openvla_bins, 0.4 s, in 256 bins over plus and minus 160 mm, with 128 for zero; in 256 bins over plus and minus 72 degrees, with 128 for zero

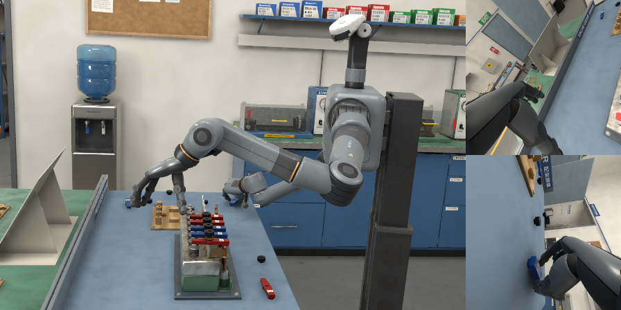R 7 180 2276, 11 52 85, -88 -34 33, 15, tips 17 24 123, 25 68 125, 6 43 75, -13 40 66. L -178 127 1383, -12 99 8, 92 14 -36, 96, tips 17 13 122, 29 -106 123, 6 -107 125, -18 -107 121. Base. Camera 719, 5 -97 -23

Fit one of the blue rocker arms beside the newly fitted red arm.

128 130 129 128 128 128 29 128 132 129 128 123 128 128 128 128 128 128 128 128 128 128 128 128 128 255 128 128 128 128 128 128 128 128 128 128 128 128 128 128 128
